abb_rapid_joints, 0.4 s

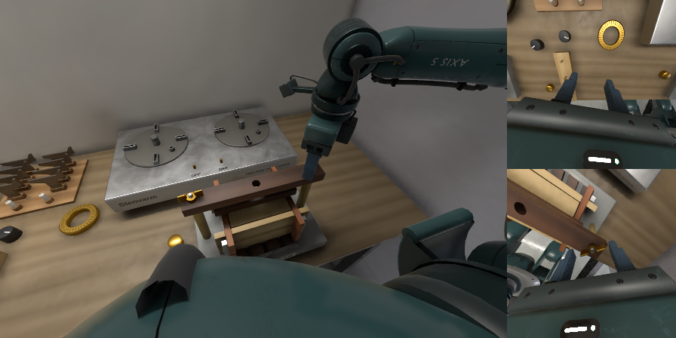R joints 113 63 -102 130 -77 90 22, 337 -232 1022, 0 0 -100, 69 -72 0, 62. L joints 115 71 -107 92 98 -96 6, 450 431 1037, 0 0 -100, -25 -97 0, 50. Torso joints 391. Base. Head -18 48. Camera 104 -24 1317, 64 -21 -74, -31 -95 0
T_ROB_R: MoveAbsJ [112.9,63.4,-101.6,130.0,-76.6,90.3,21.7], vmax, fine, tool0;
T_ROB_R: g_MoveTo 61.8;
T_ROB_L: MoveAbsJ [114.7,70.5,-107.2,91.6,98.0,-95.8,6.1], vmax, fine, tool0;
T_ROB_L: g_MoveTo 50.4;
Set_torso [390.9];
Set_base [0.0,0.0,0.0];
Set_head [-18.0,47.9];

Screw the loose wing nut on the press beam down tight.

T_ROB_R: MoveAbsJ [111.8,63.7,-101.5,130.2,-77.6,90.0,15.7], vmax, fine, tool0;
T_ROB_R: g_MoveTo 56.8;
